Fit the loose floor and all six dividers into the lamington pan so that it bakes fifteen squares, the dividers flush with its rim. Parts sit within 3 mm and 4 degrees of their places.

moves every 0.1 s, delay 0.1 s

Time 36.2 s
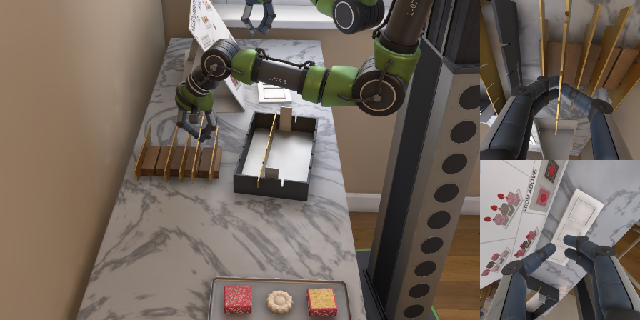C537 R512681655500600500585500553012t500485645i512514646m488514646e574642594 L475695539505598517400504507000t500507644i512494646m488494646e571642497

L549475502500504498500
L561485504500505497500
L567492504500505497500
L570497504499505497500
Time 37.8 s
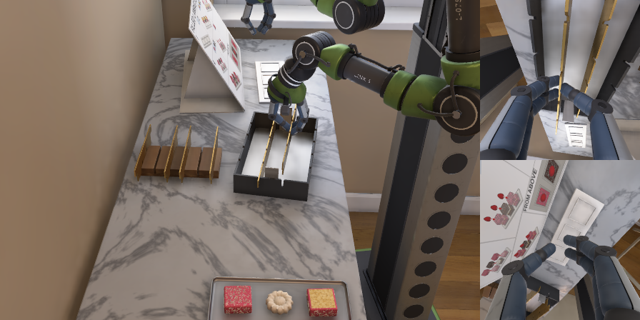C537 R512680655500600500585500553012t500485645i512514646m488514646e574642594 L530695542515598514403512522000t500507644i512494646m488494646e604638474

L500506500502500499500
L500513500505500498500t500474484i500524486m500524486
L500518499506499497500
L500518498506500498500
L500514496
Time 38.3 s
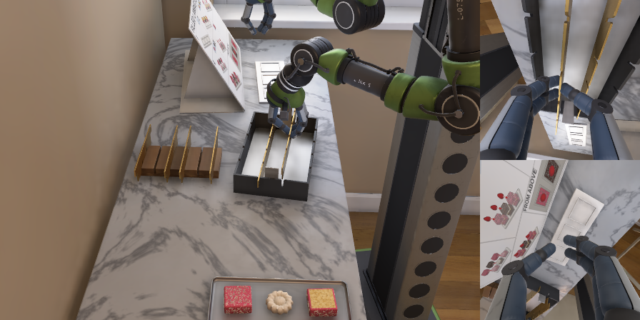C537 R512680655500600500585500553012t500485645i512514646m488514646e574642594 L530700542517597519403513522000t500507644i512494646m488494646e606638475

L500510494502500500500
L500508495
L500508498499500501500
L501508501497500501500
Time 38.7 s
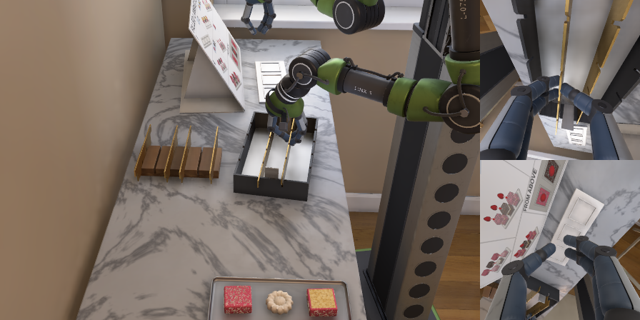C537 R513680655500600500585500553012t500485645i512514646m488514646e574642594 L530703541518596522403513522000t500507644i512494646m488494646e607638476

L501509501496500501500
L501510502495500501500
L501511502496500501500
L501511502
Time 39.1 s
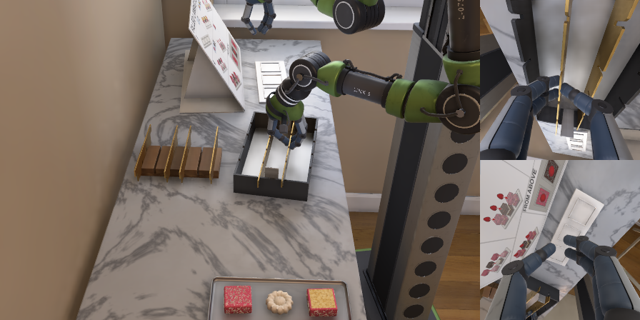C537 R513680655500600500585500553012t500485645i512514646m488514646e574642594 L530707541517597517403513522000t500507644i512494646m488494646e605638475

L501510501
L501507500
hold
hold
